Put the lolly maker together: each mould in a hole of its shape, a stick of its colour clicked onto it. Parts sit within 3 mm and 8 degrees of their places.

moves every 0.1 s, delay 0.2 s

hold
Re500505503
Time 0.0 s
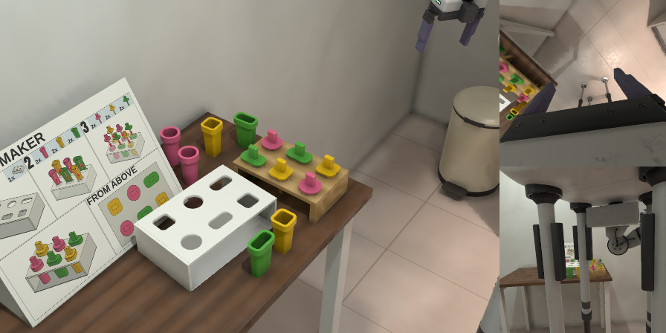C540 R604689575486599505592511537110e689639525

Re502513506
hold
Re501507503
hold
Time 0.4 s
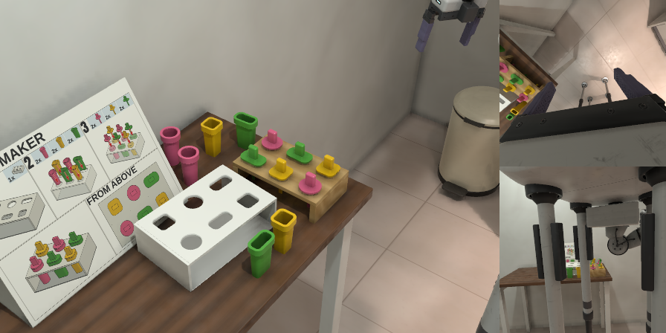C540 R604689575486599505592511537110e690642526

hold
hold
B501499499
B505494497
B510487495
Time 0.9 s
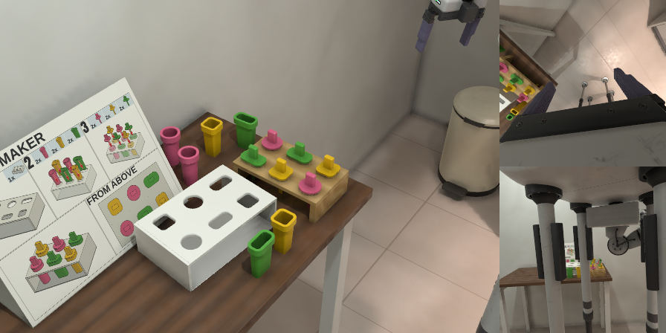C540 R604689575486599505592511537110e690643527

B516479491
B522472488
B526466486
B528463484
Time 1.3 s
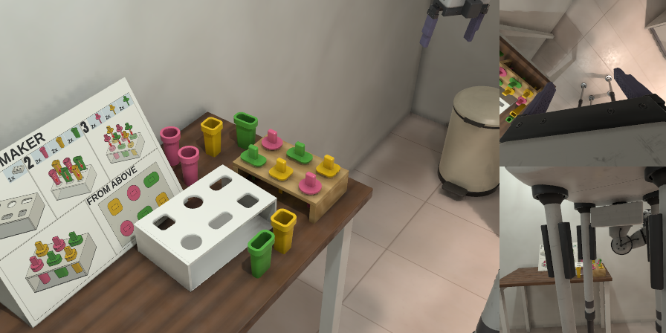C540 R612689585486599506593511535110e697643535

B529461483
B529461483
B528463484
B526467486
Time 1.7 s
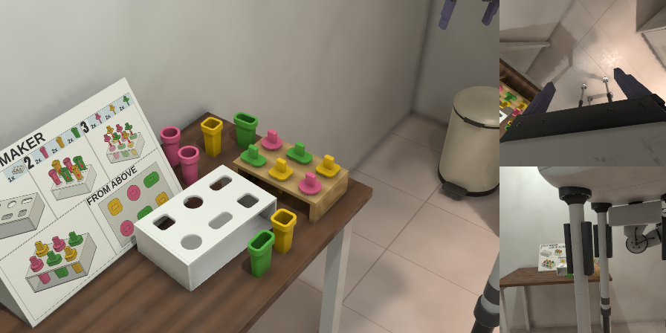C540 R627689604486599506594511531110e712643552

B523471488
B518477490
B512484493
B506492496
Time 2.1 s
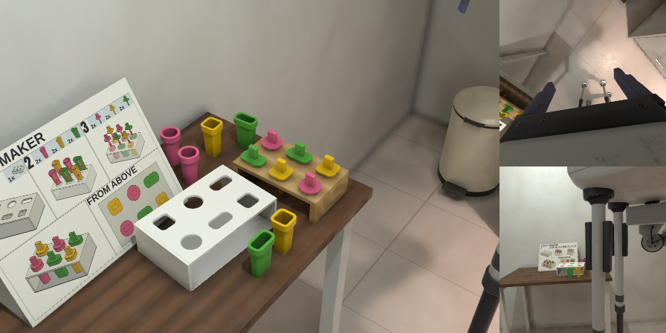C540 R644689622486599507596511527110e723643564

hold
hold
hold
hold
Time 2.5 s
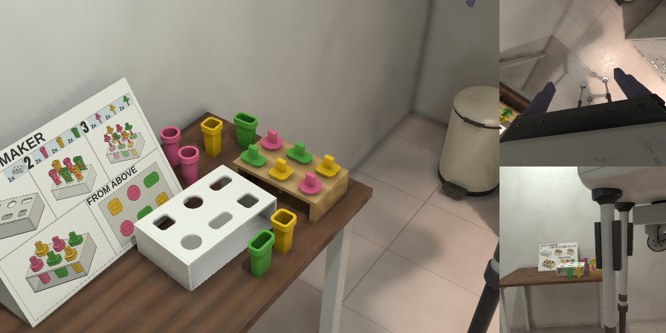C540 R646689624487599507596511526110e725643566

R499500500500500500460
R494501498500500500460
R487503495501499500460
R476507490502498500500
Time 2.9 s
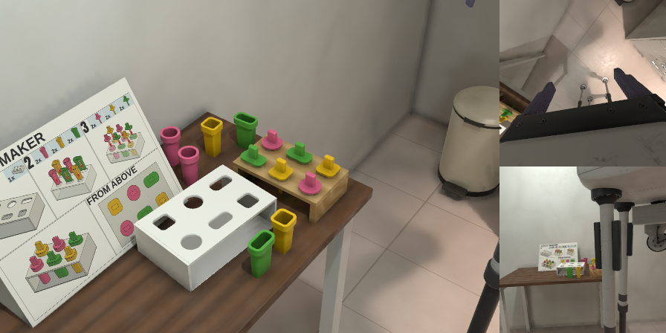C540 R645689624487599507596511526110e725643567

R466509486503497501460
R458511483504496501470
R454512482505495501500e482504526
R452512481505494501500e479512533
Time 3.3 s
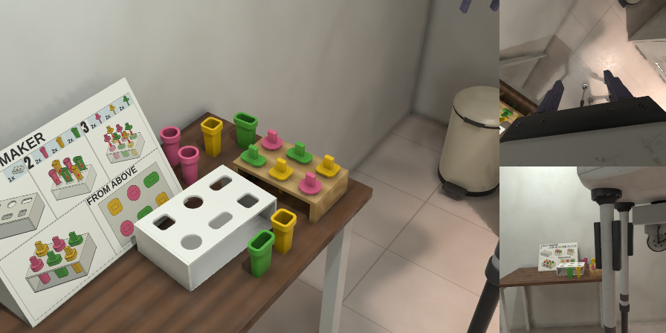C540 R634692619486598510595511530062e721641572

R452512481505494502500e475506531
R452512481506494502500e471496527
R452511481506494502500e467495527
R452511481506493502500e464508532
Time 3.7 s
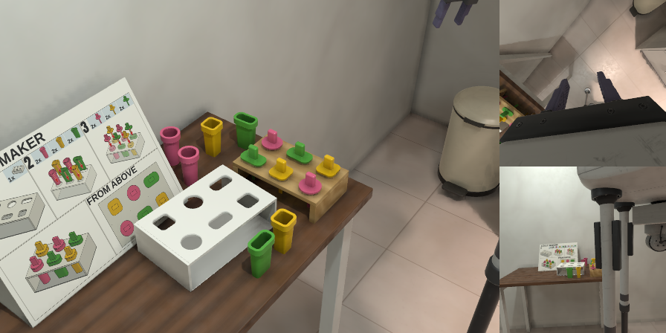C540 R613697611483597516592509538053e710643586

R452512482506493503500e460510531
R452512482507493503500e457502526
R452511481507493503500
R452510481506493503500
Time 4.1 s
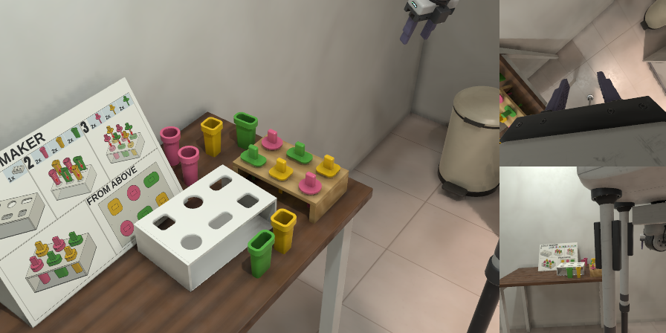C540 R592703603478595523587508548053e692644599

R451511481506493503500e449508521
R451511481507493504500e447518520
R452511481506493504500e447514514
R452511481506493504500
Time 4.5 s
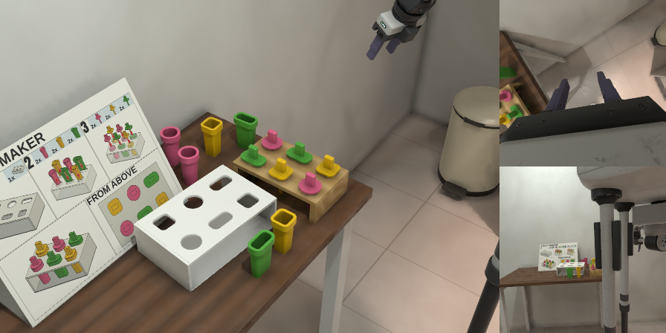C540 R570708595472591530581506558053e669647607

R451511481506493504500
R452511481506493504500
R452511481506493504500
R451510480505493504500
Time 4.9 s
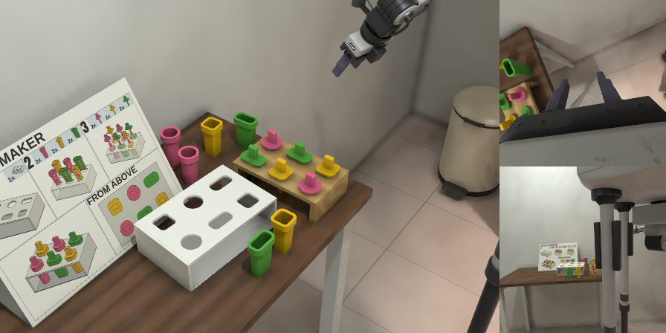C540 R547713585463586535574504567053e646649610

R451510480505493504500
R452511481505494504500
R452511481504494504500
R452511481504495504500
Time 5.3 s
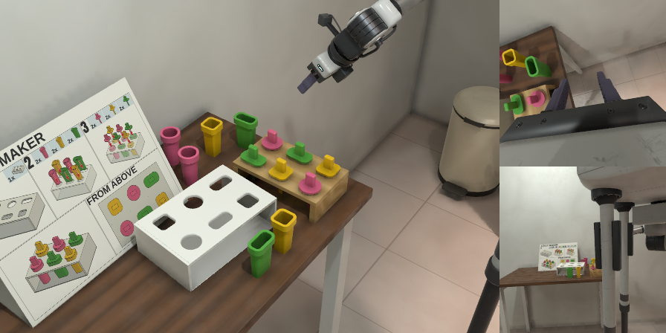C540 R528718577456582537567502574053e624653606

R452510482504495504500
R455510482503495504500e463511482
R460509484503496503500e468508482
R472506489502498502500
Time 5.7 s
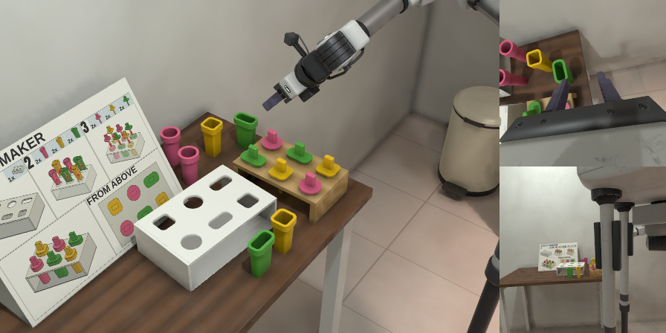C540 R507723569449577538561501579053e606659599

R483503494
R492501499500499501500
hold
hold
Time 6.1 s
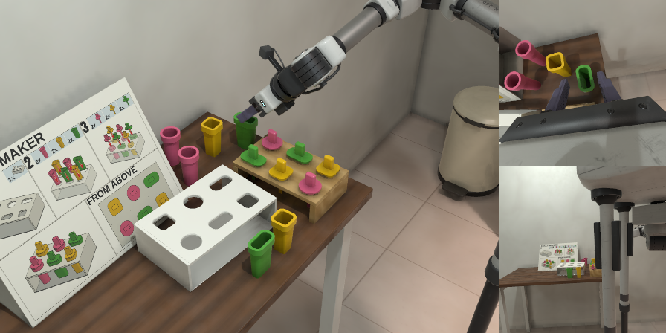C540 R496725564446575538559501581053e599661595

hold
hold
R500503502
R500506505501499499500
R498511507
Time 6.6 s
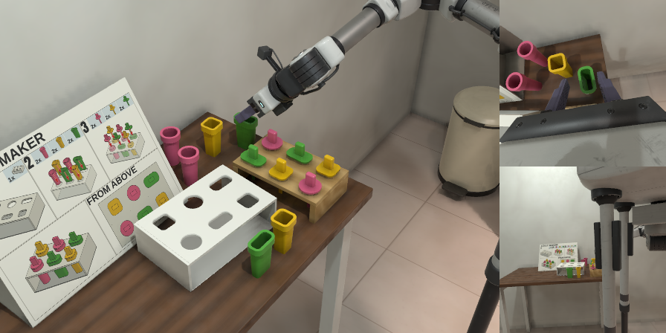C540 R496725565445574538558501581053e599661595

R496514507500499500493
R496513505
R497508504
R498504501
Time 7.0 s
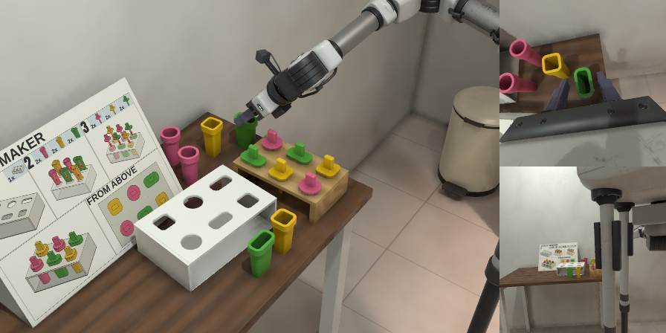C540 R495730567445575538557500582052e599664596

hold
hold
R500499500500500500473
hold
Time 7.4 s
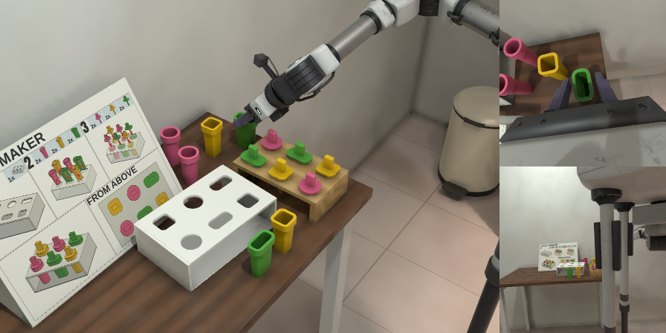C540 R494732568445575538557500582046e599665596

R500500500
hold
hold
hold
R500493500
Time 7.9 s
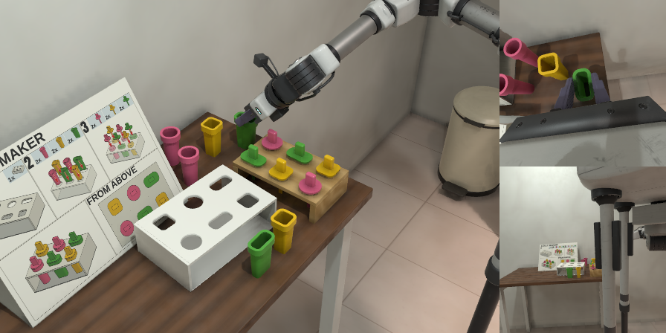C540 R494732568445575538557500582032e599665596

R500485499
R499477495500496500500
R497472490500491500500
R495469485500487500500
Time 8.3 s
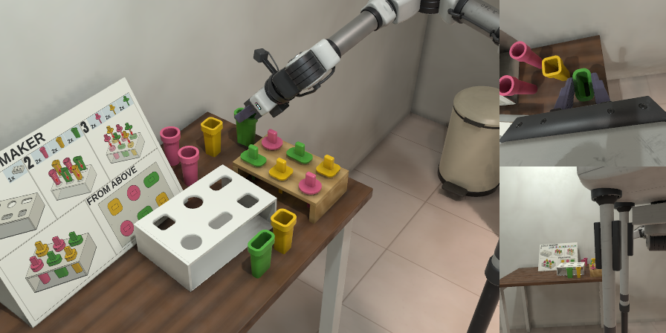C540 R494724567444575535554500584032e600662596

R495471482500483500500e508483502
R495474481500481500500
R494477481500481500500
R494482479500481500500
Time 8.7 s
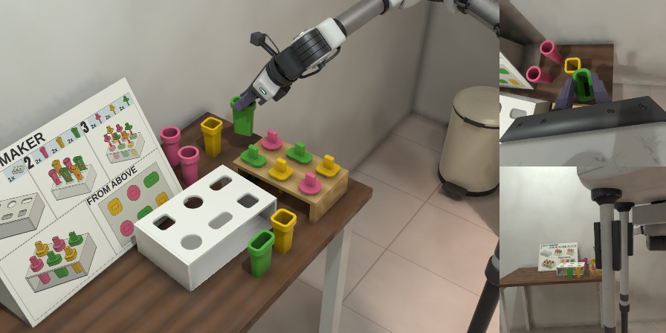C540 R492713560437574522534500594032e603655597

R494484477500481500500
R494488476500481500500
R493491475500481500500
R493495475500481500500
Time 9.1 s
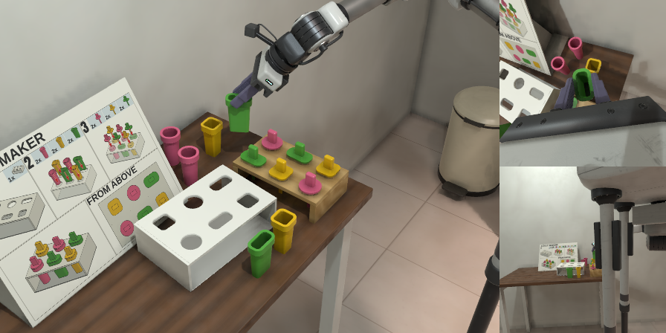C540 R489706549433575501502500600032e604654597

R494497474499481500500
R495499473499482500500
R494500473500482501500
R494500472500481501500
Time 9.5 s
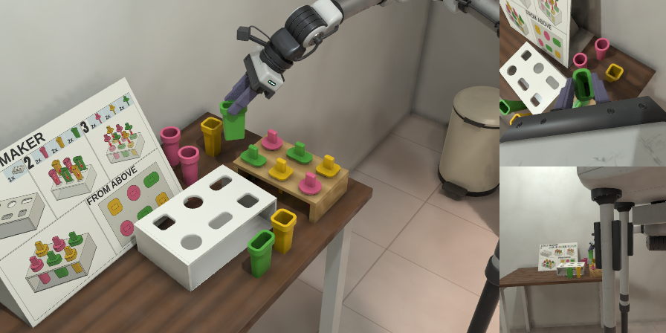C540 R486705537436574482474501597032e602657596

R494500472500481500500
R494500472500481500500
R494500470500481500500
R494501468500481500500
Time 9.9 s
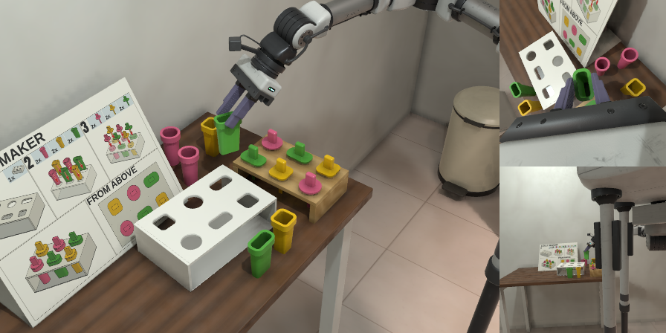C540 R484705526442574467451501587032e596663593

R494502467500482500500
R495504474500487500500
R496506483500492501500
R498504492499496501500
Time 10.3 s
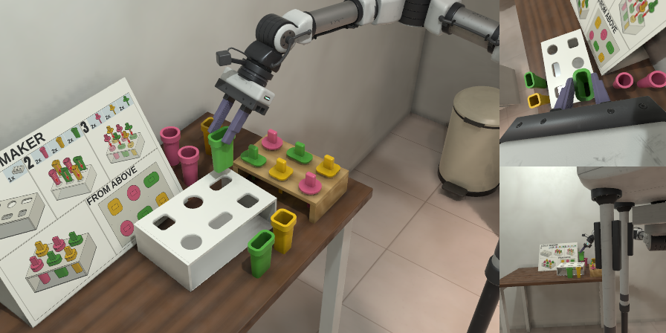C540 R481706512453574452430501571032e588668586

hold
R500500500500500500500
hold
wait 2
R500503499501500500500
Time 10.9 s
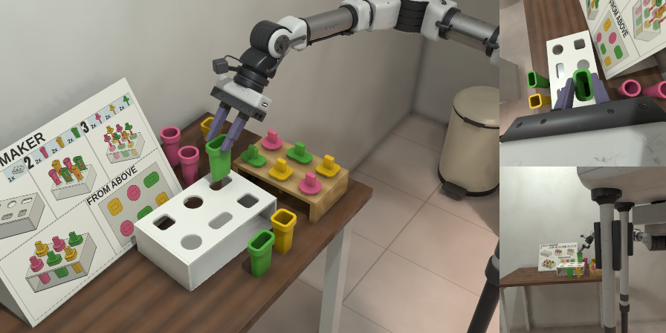C540 R481707511453574451428501570032e587670585

R499509498
R499519498501501500500
R500527499
R500533499
R500534500
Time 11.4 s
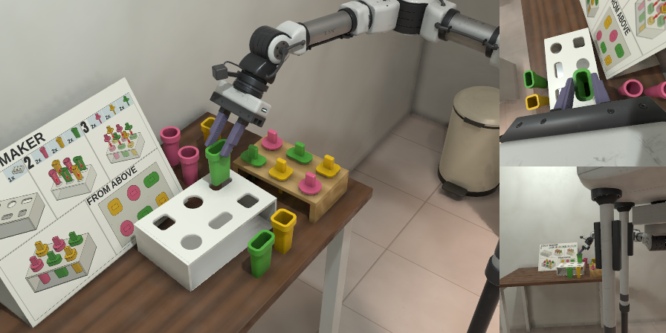C540 R481713510453574452429500570032e586673585

R500529500
R500521501
R500515500
R500510500
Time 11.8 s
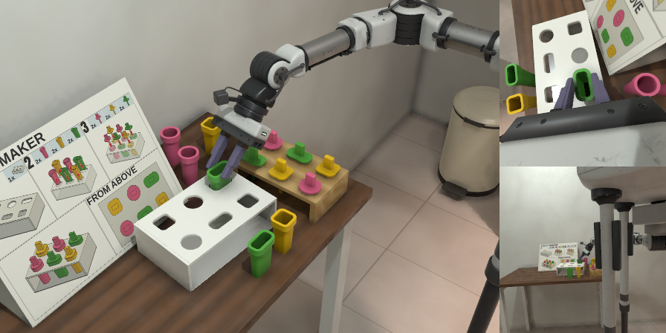C540 R481727510453574452429500570032e586679585

R500505500
R500501501500500500515
hold
hold
